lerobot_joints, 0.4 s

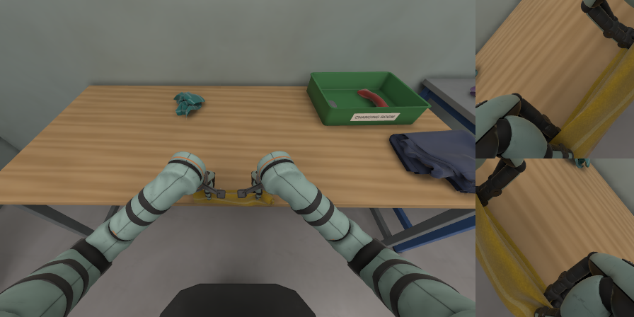R joints 37 18 -35 119 70 -138 97, 421 -59 45, -21 -1 -98, 97 14 -21, 2, tips 15 27 104, 18 42 105, 4 41 105. L joints 36 24 -34 121 72 -134 96, 419 86 44, -21 0 -98, -97 14 21, 1, tips 12 -30 106, 17 -44 106, 3 -43 107. Torso joints 225. Base. Head 0 42. Camera 152 0 544, 63 0 -77, 0 -100 0
{"right_j1.pos": 36.8, "right_j2.pos": 17.8, "right_j3.pos": -34.8, "right_j4.pos": 118.5, "right_j5.pos": 69.5, "right_j6.pos": -137.6, "right_j7.pos": 97.3, "right_grip.pos": 2, "right_thumb_x.pos": 14.6, "right_thumb_y.pos": 27.2, "right_thumb_z.pos": 104.3, "right_index_x.pos": 18.0, "right_index_y.pos": 42.0, "right_index_z.pos": 105.0, "right_middle_x.pos": 4.1, "right_middle_y.pos": 41.4, "right_middle_z.pos": 105.1, "left_j1.pos": 36.0, "left_j2.pos": 24.2, "left_j3.pos": -34.2, "left_j4.pos": 121.3, "left_j5.pos": 72.1, "left_j6.pos": -133.7, "left_j7.pos": 96.2, "left_grip.pos": 1, "left_thumb_x.pos": 12.4, "left_thumb_y.pos": -30.3, "left_thumb_z.pos": 106.0, "left_index_x.pos": 16.7, "left_index_y.pos": -43.6, "left_index_z.pos": 105.9, "left_middle_x.pos": 3.2, "left_middle_y.pos": -43.3, "left_middle_z.pos": 106.6, "t1.pos": 225.1, "forward.pos": 0.0, "left.pos": 0.0, "turn_left.pos": 0.0, "pan.pos": 0.0, "tilt.pos": 42.1}

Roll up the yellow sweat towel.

{"right_j1.pos": 46.5, "right_j2.pos": 19.8, "right_j3.pos": -33.6, "right_j4.pos": 104.1, "right_j5.pos": 92.3, "right_j6.pos": -142.1, "right_j7.pos": 104.2, "right_grip.pos": 0, "right_thumb_x.pos": 13.9, "right_thumb_y.pos": 41.8, "right_thumb_z.pos": 99.4, "right_index_x.pos": 16.8, "right_index_y.pos": 32.9, "right_index_z.pos": 101.0, "right_middle_x.pos": 3.8, "right_middle_y.pos": 37.2, "right_middle_z.pos": 102.9, "left_j1.pos": 44.2, "left_j2.pos": 23.6, "left_j3.pos": -31.5, "left_j4.pos": 106.6, "left_j5.pos": 93.9, "left_j6.pos": -141.3, "left_j7.pos": 101.6, "left_grip.pos": 0, "left_thumb_x.pos": 14.1, "left_thumb_y.pos": -51.8, "left_thumb_z.pos": 98.2, "left_index_x.pos": 16.5, "left_index_y.pos": -30.5, "left_index_z.pos": 100.6, "left_middle_x.pos": 3.9, "left_middle_y.pos": -35.4, "left_middle_z.pos": 102.7, "t1.pos": 224.8, "forward.pos": 0.0, "left.pos": -0.1, "turn_left.pos": 0.0, "pan.pos": 0.0, "tilt.pos": 42.1}
